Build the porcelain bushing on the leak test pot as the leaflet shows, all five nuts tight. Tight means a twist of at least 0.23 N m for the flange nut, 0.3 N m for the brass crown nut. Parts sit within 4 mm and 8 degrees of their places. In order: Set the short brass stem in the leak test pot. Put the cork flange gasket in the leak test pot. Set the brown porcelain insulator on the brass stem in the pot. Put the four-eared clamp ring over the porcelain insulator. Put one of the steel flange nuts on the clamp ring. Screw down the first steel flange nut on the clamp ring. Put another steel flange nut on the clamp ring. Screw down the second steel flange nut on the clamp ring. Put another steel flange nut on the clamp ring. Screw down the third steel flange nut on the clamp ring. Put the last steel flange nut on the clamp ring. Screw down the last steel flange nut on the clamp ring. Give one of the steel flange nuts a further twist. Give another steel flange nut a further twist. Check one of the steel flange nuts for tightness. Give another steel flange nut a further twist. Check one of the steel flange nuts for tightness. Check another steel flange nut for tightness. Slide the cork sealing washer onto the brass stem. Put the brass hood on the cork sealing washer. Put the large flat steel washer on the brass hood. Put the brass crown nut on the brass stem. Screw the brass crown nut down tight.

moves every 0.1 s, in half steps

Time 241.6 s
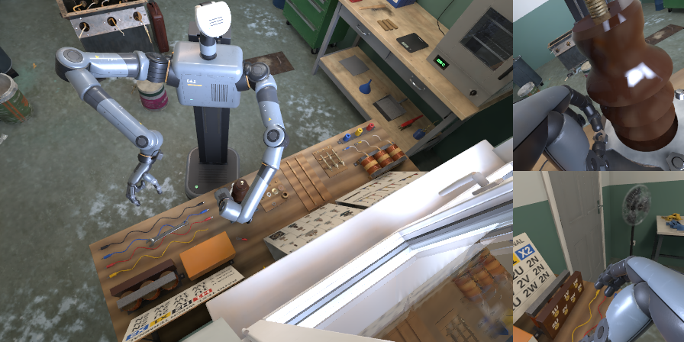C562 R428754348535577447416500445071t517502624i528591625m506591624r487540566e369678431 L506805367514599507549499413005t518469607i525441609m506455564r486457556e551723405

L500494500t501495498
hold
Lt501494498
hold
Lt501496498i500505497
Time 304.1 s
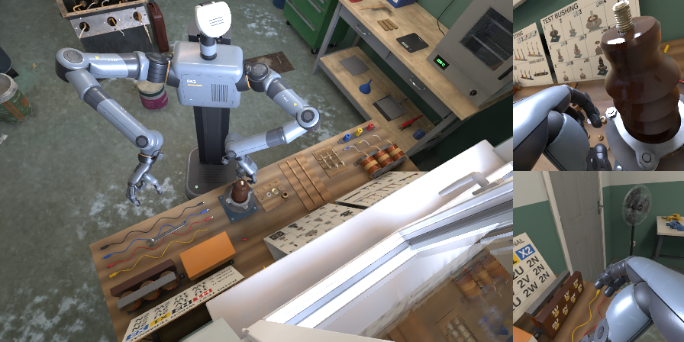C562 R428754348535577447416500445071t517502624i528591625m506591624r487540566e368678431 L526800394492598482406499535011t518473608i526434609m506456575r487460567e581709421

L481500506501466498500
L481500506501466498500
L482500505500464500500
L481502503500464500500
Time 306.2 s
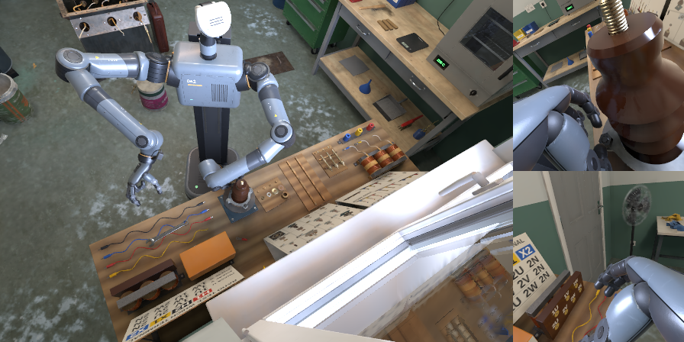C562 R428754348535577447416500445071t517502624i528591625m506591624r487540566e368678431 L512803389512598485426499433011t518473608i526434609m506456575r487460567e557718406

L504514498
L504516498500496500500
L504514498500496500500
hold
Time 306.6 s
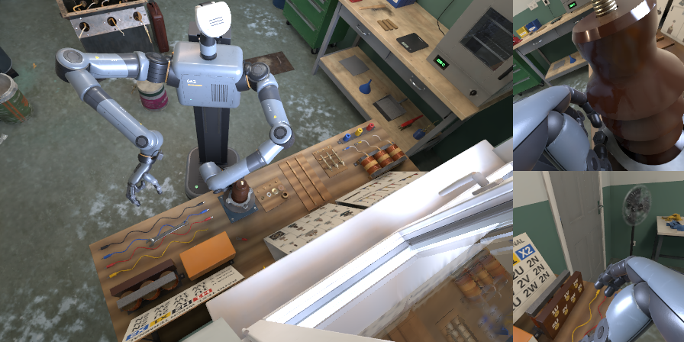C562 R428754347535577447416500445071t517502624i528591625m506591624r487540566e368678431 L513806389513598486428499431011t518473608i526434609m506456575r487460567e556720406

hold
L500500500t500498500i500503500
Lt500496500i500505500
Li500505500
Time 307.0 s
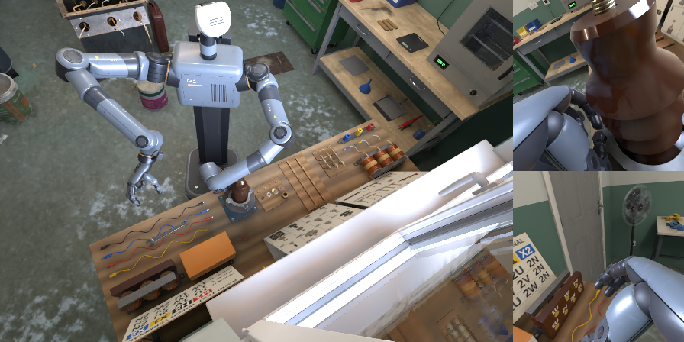C562 R428754348535577447416500445071t517502624i528591625m506591624r487540566e368678431 L513806389513598486428499431008t518471608i525438609m506456575r487460567e556720407

Lt500497500i500505500
Lt500502500i500505500
hold
Lt501494496i500507495m500500499r500500499
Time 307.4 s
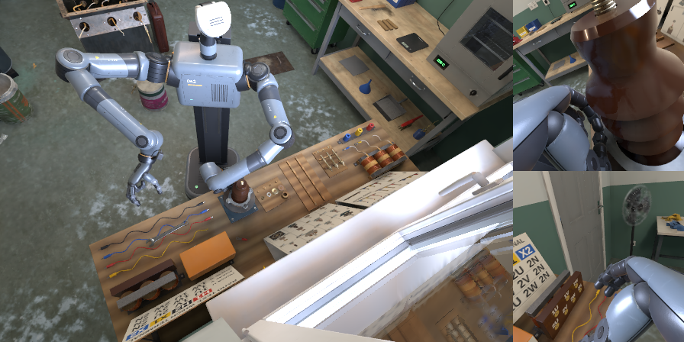C562 R428754348535577447416500445071t517502624i528591625m506591624r487540566e368678431 L513806389513598486428499431006t518472608i525441610m506456575r487460567e556720407

Lt502485493i499514491m500500497r500500497
Lt501486494i499512492
Li499513493m500500497r500500497
Lt502486494i499514492m500500497r500500497
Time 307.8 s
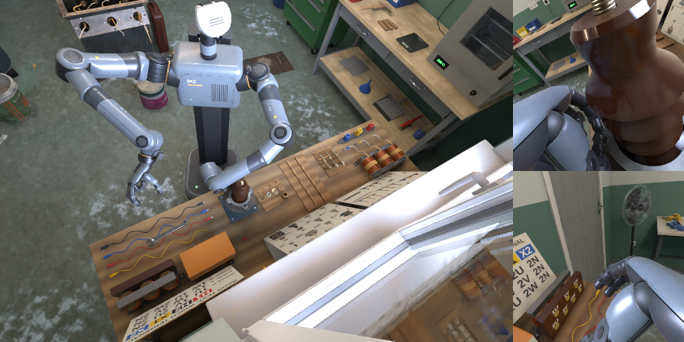C562 R428754348535577447416500445071t517502624i528591625m506591624r487540566e368678431 L513806389513598486428499431004t517469607i525442609m506456571r487460563e556720407

Lt502483493i499516490m500500497
Lt503481491i499518488m500500497r500500497
L500500500500502500500i499519487m500500497r500500497
L500502500500514500500t503479489i498521486m500500497
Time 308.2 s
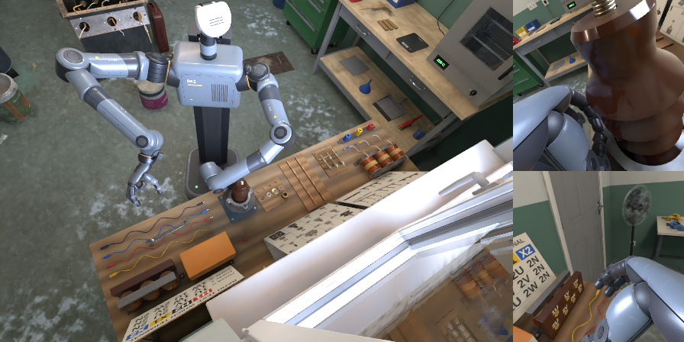C562 R428754348535577447416500445071t517502624i528591625m506591624r487540566e368678431 L513806389512598485427499432004t517469608i525442609m506456567r487459559e556720407

L502502501500526500500t503477488i498522484m500500497r500499498
L502502501500534500500m500500497r500499498
L502502501500534500500
L500502500500520500500
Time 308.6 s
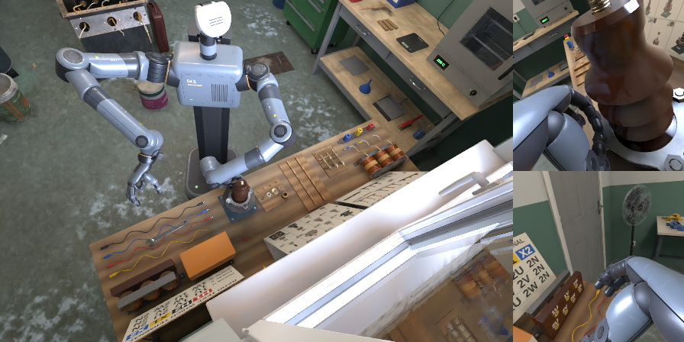C562 R428754348535577447416500445071t517502624i528591625m506591624r487540566e368678431 L513806389509598482413499450004t517469608i525442610m506456564r487459557e556717406

Lm500499499r500499499
hold
hold
L500502500500516500500
L502502501500532500500
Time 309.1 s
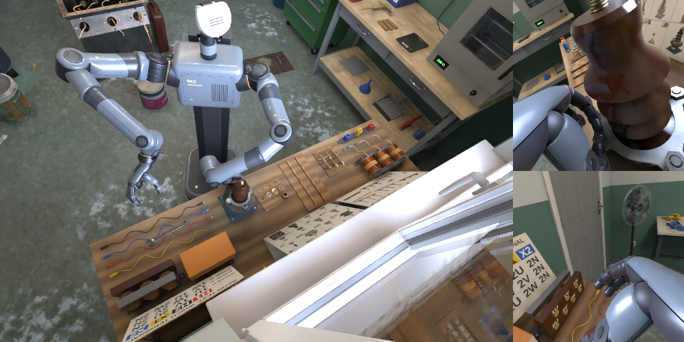C562 R428754348535577447416500445071t517502624i528591625m506591624r487540566e368678431 L513806389508598482411499455004t517469608i525442610m506455563r486458556e556716406

L502502501500540500500
L502502501502540501500
L502502501502538501500
L500502500500536500500
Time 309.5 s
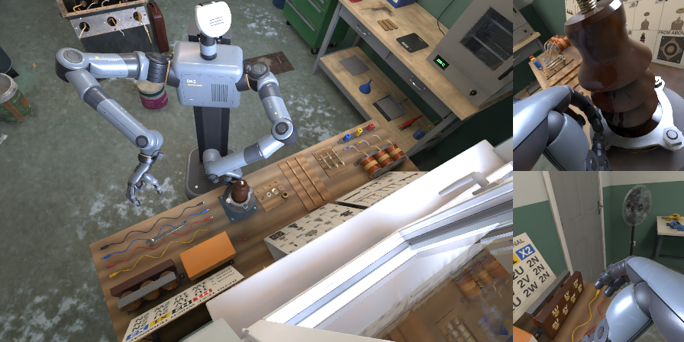C562 R428754348535577447416500445071t517502624i528591625m506591624r487540566e368678431 L513806389502598481402498483004t517469608i525442610m506455563r486458556e557712406

L500502500500522500500
L500502500501508498500
hold
hold
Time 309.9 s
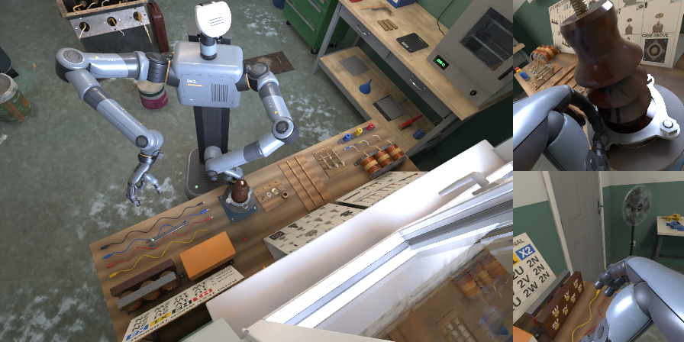C562 R428754348535577447416500445071t517502624i528591625m506591624r487540566e368678431 L513806389500598481400499493004t517469608i525442610m506455563r486458556e557711406

L500502500500510500500
L500502500500518500500
L500502500500514500500
hold
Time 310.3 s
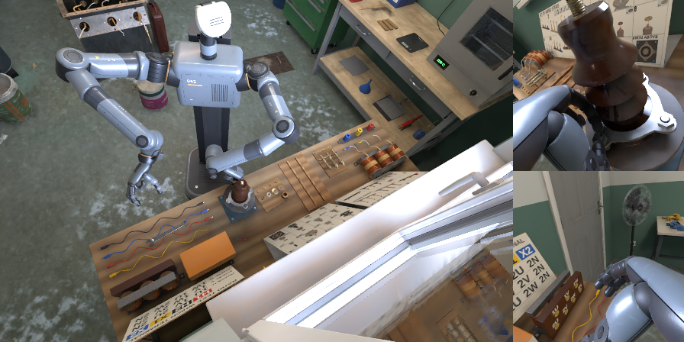C562 R428754348535577447416500445071t517502624i528591625m506591624r487540566e368678431 L513806389499598481400499502004t517469608i525442610m506455563r486458556e558710406

hold
L499502502500500500500t502488495i499512493
Lt500501500i500501500
Li500499500
Lt500502500i500498500
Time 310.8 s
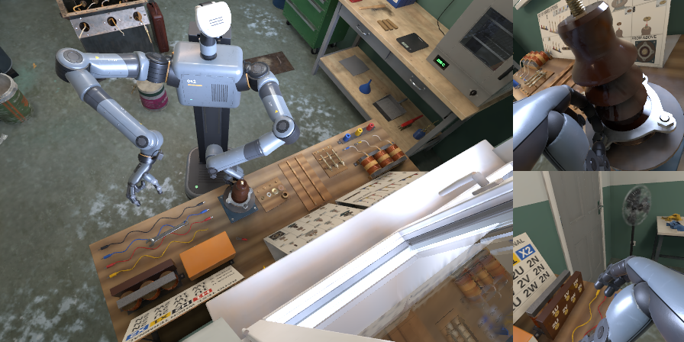C562 R428754348535577447416500445071t517502624i528591625m506591624r487540566e368678431 L513806389498598481400499502005t517470608i525441610m506455563r486458556e558710406

Lt500502500i500498500
Lt500503500i500497500
Lt500505500i501493499m500501504r500501504
Lt500502500m500502507r500502506
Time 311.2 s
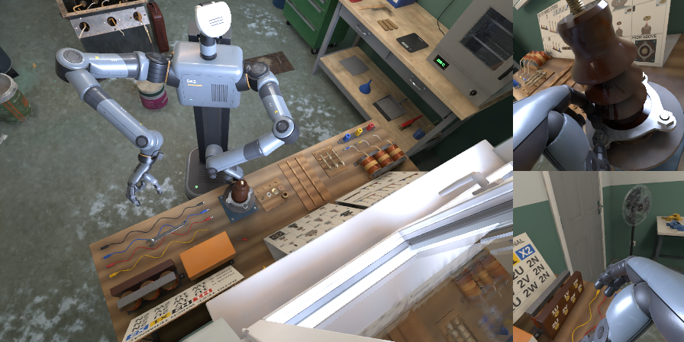C562 R428754348535577447416500445071t517502624i528591625m506591624r487540566e368678431 L513806389499598481400499502012t517474608i526435609m506456565r487458558e558710406

Li500497499m500502507r500502507
Lm500500506r500501506
L500500500500496500500t500499500i500501500m500499505r500500504
L500500500500486500500
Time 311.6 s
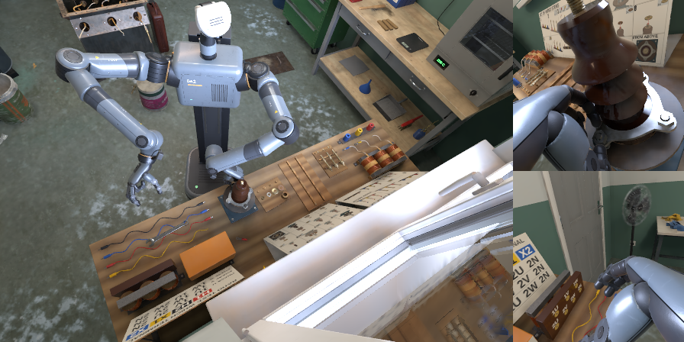C562 R428754348535577447416500445071t517502624i528591625m506591624r487540566e368678431 L513806389499598481400499500012t517473608i526434609m506456573r487460566e558710406

L500498500500476500500r500500501
L497498501498468499500m500500501r500500501
L497498501497464501500
L497500501499464502500
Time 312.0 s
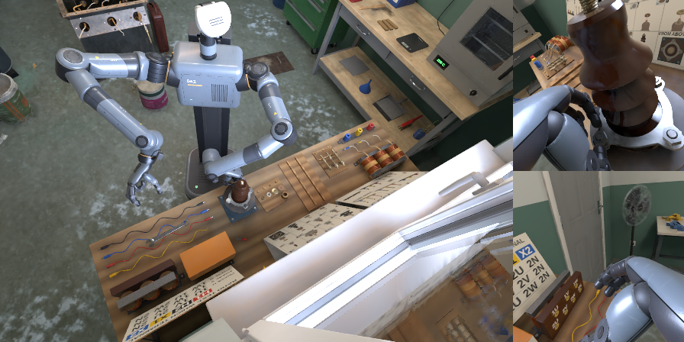C562 R428754347535577447416500445071t517502624i528591625m506591624r487540566e368678431 L513806389504598480403499476011t517473608i526434609m506456575r487460567e557713406

L498498499500464500500
L497498500498464499500
L499500502498466499500
L497498500500472500500
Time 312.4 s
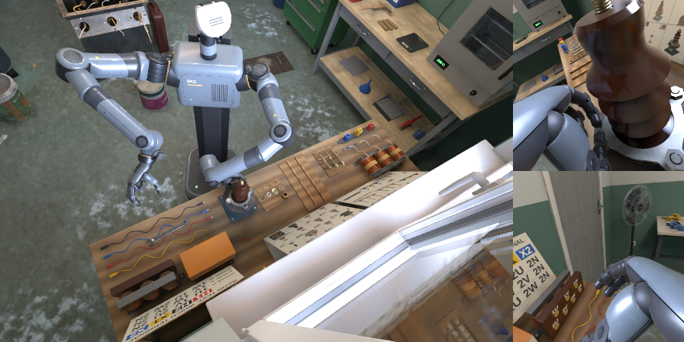C562 R428754348535577447416500445071t517502624i528591625m506591624r487540566e368678431 L513806389509598481413499451011t517473608i526434609m506456575r487460567e556717406

L488498504500482500500
L468500512499492502500
L470500511
L496500499500500500500
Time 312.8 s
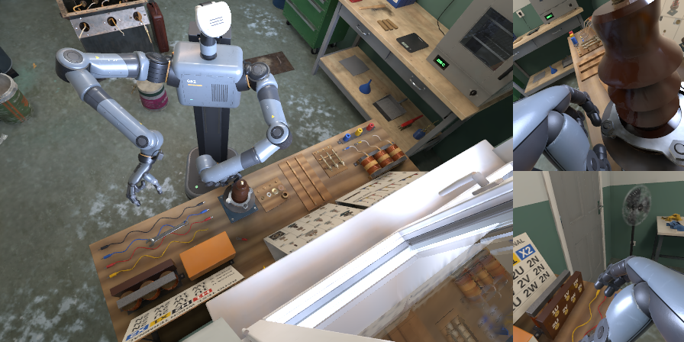C562 R428754348535577447416500445071t517502624i528591625m506591624r487540566e368678431 L508806391510598482416498446013t517473608i526431610m506456575r487460567e553719405

L513500485i500504499
L517500475
L509500470
L496500468i499504499
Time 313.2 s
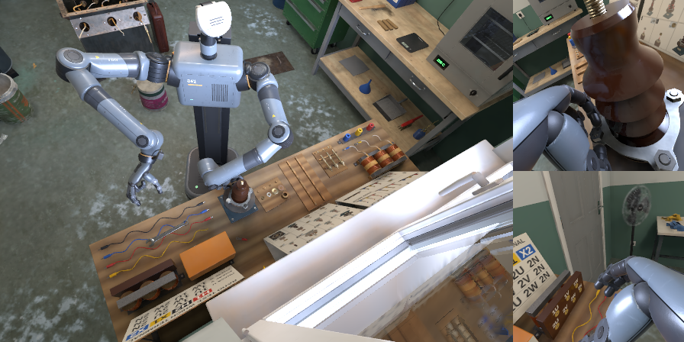C562 R429754348535577447416500445071t517502624i528591625m506591624r487540566e368678431 L511805386510598482416499446012t517473608i526432610m506456575r487460567e554718406

L505502482
L541502507i499504499
L550500520i500500499
L516498519i500499500
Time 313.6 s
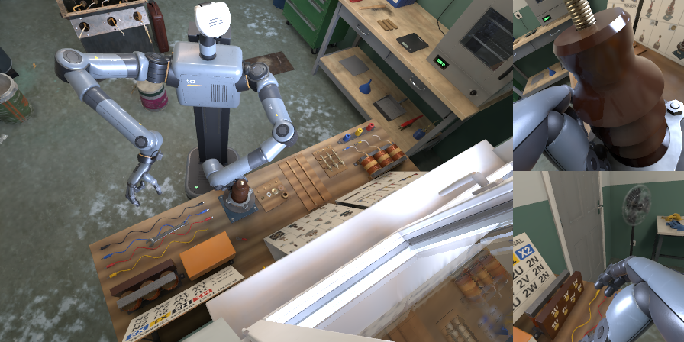C562 R428755347535577447416500445071t517502624i528591625m506591624r487540566e368678431 L517806387510598481416498446011t517473608i526436608m506456575r487460567e559717407

L489500519i500498501
L480500525
L486500534i500499500
L500500542t495498498
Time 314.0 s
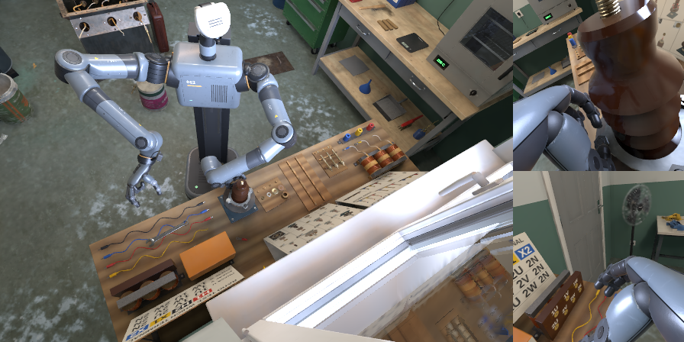C562 R427755347535577447416500445071t517502624i528591625m506591624r487540566e368678431 L514806391510598482416498446014t519476609i526435609m506456575r487460567e558717407

L492500529t495497497
L462500498t498496497
L457500478t500499499
L484502477
